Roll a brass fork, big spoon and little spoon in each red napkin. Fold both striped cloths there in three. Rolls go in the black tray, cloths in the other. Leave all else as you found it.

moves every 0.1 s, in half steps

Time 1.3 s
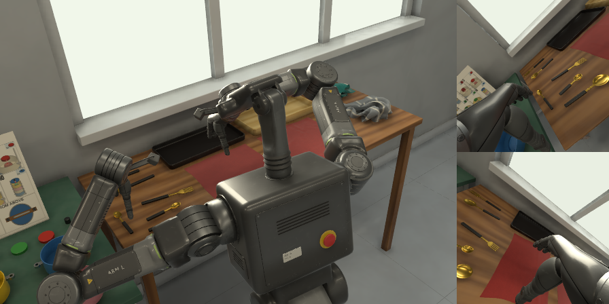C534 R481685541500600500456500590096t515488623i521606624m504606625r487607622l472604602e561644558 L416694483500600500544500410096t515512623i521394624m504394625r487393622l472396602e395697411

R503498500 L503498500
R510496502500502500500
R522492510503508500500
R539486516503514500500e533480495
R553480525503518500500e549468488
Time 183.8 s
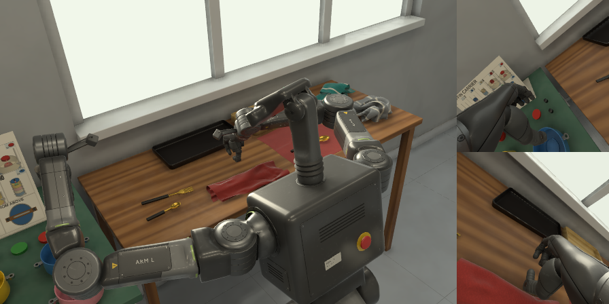C534 R489719569500600500456500590012t518527606i518567608m506543574r490540566l478539559e580675565 L377680484500600501556501417072t515497625i521410626m504409625r487409622l472407608e414673401

R421494458
R420494456500504500500
R420494456
R420494456
R420494456501502501500
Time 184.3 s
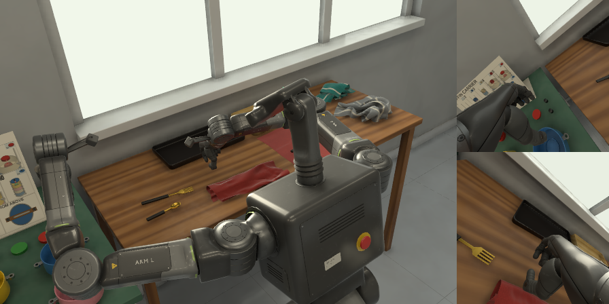C534 R470719559501600500458501591012t518527606i518567608m506543574r490540566l478539559e557674560 L377680484500600501556501417072t515497625i521410626m504409625r487409622l472407608e414673401

R420494456
R420496456501504501500
R420496456
R419500455
R423508456
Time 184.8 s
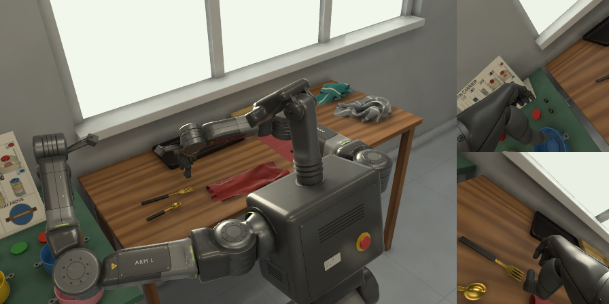C534 R447718547501600500461500592012t518527606i518567608m506543574r490540566l478539559e536672548 L377680484500600501556501417072t515497625i521410626m504409625r487409622l472407608e414673401

R427520458500502503500
R437530463
R448532469
R460526477
R475518485
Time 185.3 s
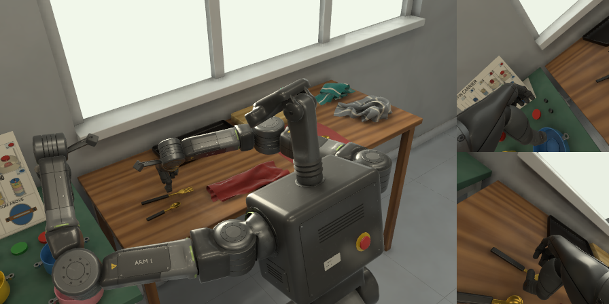C534 R433726539500600500461500592012t518527606i518567608m506543574r490540566l478539559e522676535 L377680484500600501556501417072t515497625i521410626m504409625r487409622l472407608e414673401

R490506492
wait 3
R503498500
hold
hold
R504498502
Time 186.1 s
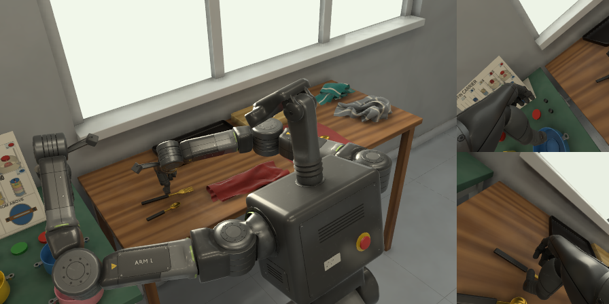C534 R432727539500600500461500592012t518527606i518567608m506543574r490540566l478539559e521677533 L377680484500600501556501417072t515497625i521410626m504409625r487409622l472407608e414673401

hold
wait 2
R504500499
R504504499
R504512499
R501516499
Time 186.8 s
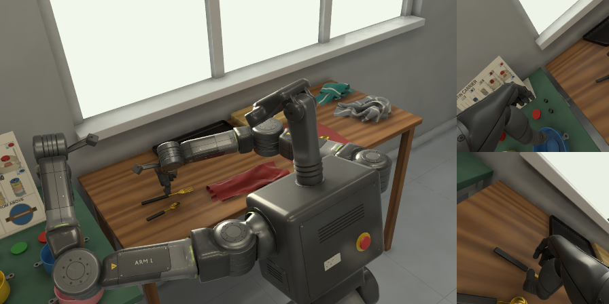C534 R432727539500600500461500592012t518527606i518567608m506543574r490540566l478539559e521677534 L377680484500600501556501417072t515497625i521410626m504409625r487409622l472407608e414673401

R501518499
R503520497501498499500
R504520499
R503518497
R501512499
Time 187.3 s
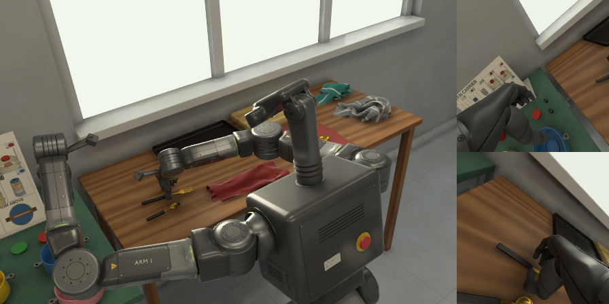C534 R432733539500600501461500592012t518527606i518567608m506543574r490540566l478539559e521680533 L377680484500600501556501417072t515497625i521410626m504409625r487409622l472407608e414673401

R501508499
R503504500
hold
hold
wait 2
R503500500
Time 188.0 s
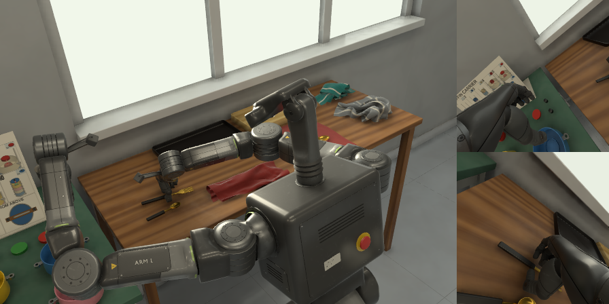C534 R432735539500600501461500592012t518527606i518567608m506543574r490540566l478539559e521681533 L377680484500600501556501417072t515497625i521410626m504409625r487409622l472407608e414673401

R503502500
R503504500
R504504499
R503504497
R503504500
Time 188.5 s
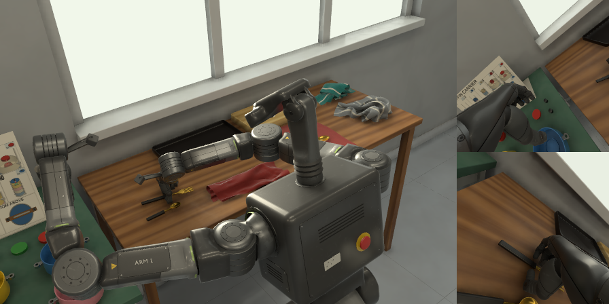C534 R432736539500600501461500592012t518527606i518567608m506543574r490540566l478539559e521682533 L377680484500600501556501417072t515497625i521410626m504409625r487409622l472407608e414673401

R501504499
R503504500
R503498500
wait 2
Ri499501500
hold
Ri499501501
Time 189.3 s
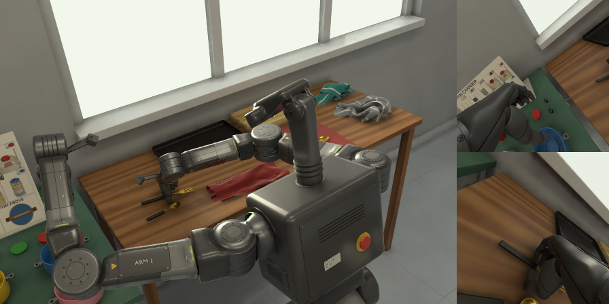C534 R432737539500600501461500592012t518527606i517566607m506543574r490540566l478539559e520682533 L377680484500600501556501417072t515497625i521410626m504409625r487409622l472407608e414673401

Rt500501500i500500501
R503498497t500505500i501496501
Ri501495500
hold
Rt500502500i500495500
Ri500495500
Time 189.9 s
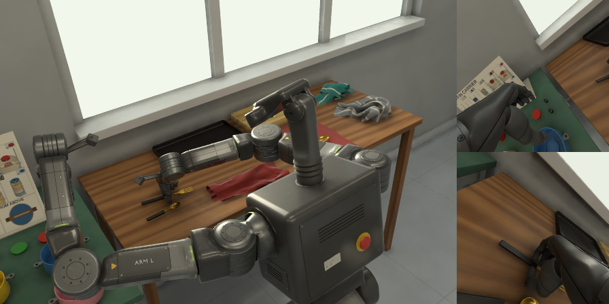C534 R432737539500600501461499592004t518533606i518560608m506543574r490540566l478539559e520682533 L377680484500600501556501417072t515497625i521410626m504409625r487409622l472407608e414673401

Rt500502500
R503500500t500503500i501495500
Rt500499500i500499500
Rt500502498i500497498m500500499r500500499l501500499
Rt501505497i501495497m500500497r500500497l501500497
Rt501507497i501494497
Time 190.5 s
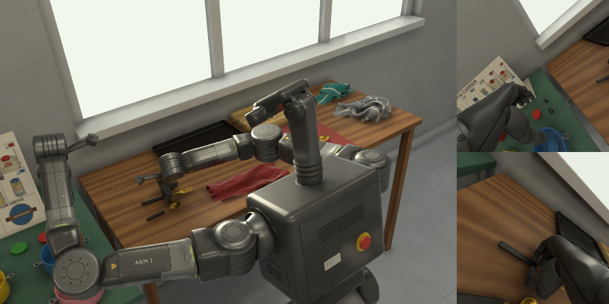C534 R432737539500600501461499592002t518533606i519557607m506543573r490540565l479539559e520682533 L377680484500600501556501417072t515497625i521410626m504409625r487409622l472407608e414673401

Rm500500497r500500497
Rt500507497i501493497m500500497r500500497l501500498
Rm500500497l501500498
Rm500500497r500500497l500500498
Rm500500497r500500497l500500498
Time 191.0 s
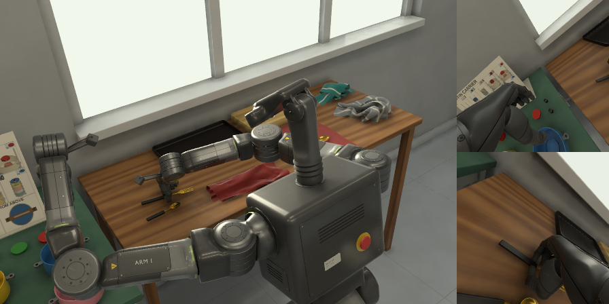C534 R432737539500600501461499592001t518534606i519557607m507543568r490540560l479540555e520682533 L377680484500600501556501417072t515497625i521410626m504409625r487409622l472407608e414673401

hold
Rm500500497r500501498l500501498
hold
R503496500
R503490500m500501499r499501499l500501499
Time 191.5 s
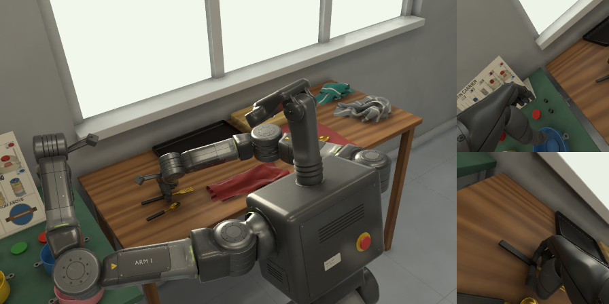C534 R432737539500600501461500592001t518534606i518557607m507543564r491541558l479541552e520682533 L377680484500600501556501417072t515497625i521410626m504409625r487409622l472407608e414673401

R504482499
R504476499
R503476500m500501499r500501499l500501499
R503478500
R503476500
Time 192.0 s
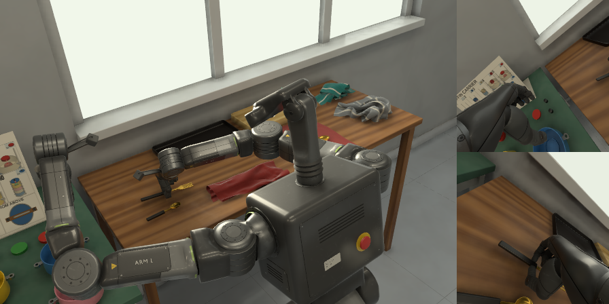C534 R432732539500600501461500592002t518534606i518557608m507545563r490542556l478542551e521679533 L377680484500600501556501417072t515497625i521410626m504409625r487409622l472407608e414673401

R510474502
R517468507
R526460511497500500500
R533454516
R547458522
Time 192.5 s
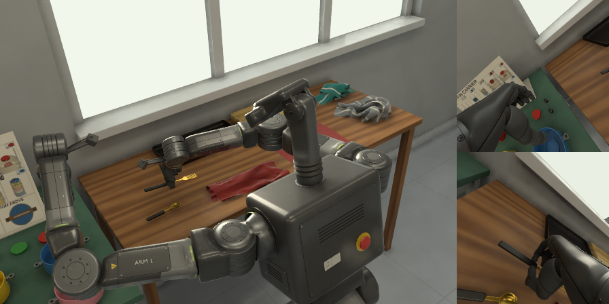C534 R438723541500600500461500592002t518534606i518557608m507545563r490542556l478542551e524675538 L377680484500600501556501417072t515497625i521410626m504409625r487409622l472407608e414673401

R558468528
R566480534
R569492537500498500500
R570498536
R570498536500496500500
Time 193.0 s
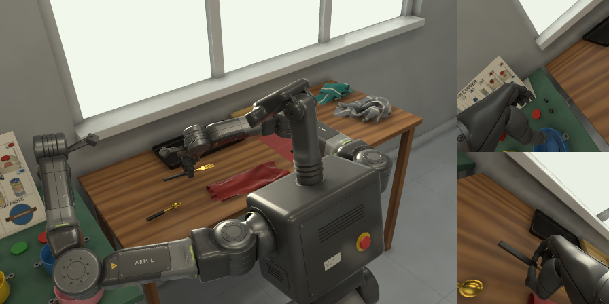C534 R454720550500600500460500591002t518534606i518557608m507545563r490542556l478542551e539672550 L377680484500600501556501417072t515497625i521410626m504409625r487409622l472407608e414673401

R569496535e563508540
R569498537
R569500537499498499500
R570498536
R569496535500496500500
